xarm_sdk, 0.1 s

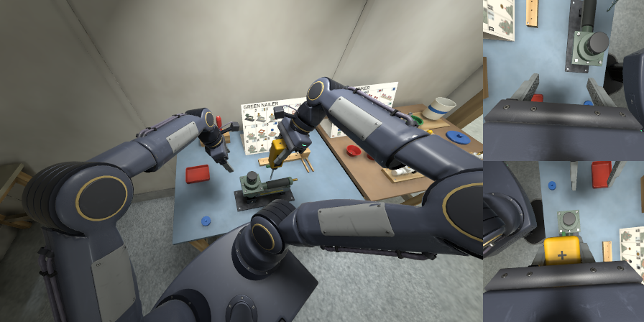R 213 -359 1169, 20 36 -91, 87 -49 -1, 42. L 363 -267 1070, -16 -29 -94, -87 49 0, 88. Base. Head -41 53. Camera 28 -50 1589, 46 -39 -80, -65 -76 0
right.set_servo_cartesian([213.2, -358.6, 1169.4, -179.6, -24.5, 60.6])
right.set_gripper_position(323)
left.set_servo_cartesian([362.6, -267.4, 1069.9, -179.9, -19.7, -119.4])
left.set_gripper_position(680)
base.move(0.0, 0.0, 0.0)
head.move(-40.5, 53.0)

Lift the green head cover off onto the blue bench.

right.set_servo_cartesian([203.6, -410.7, 1168.6, -179.7, -24.4, 60.7])
right.set_gripper_position(246)
left.set_servo_cartesian([319.1, -285.0, 1067.2, -180.3, -11.0, -119.3])
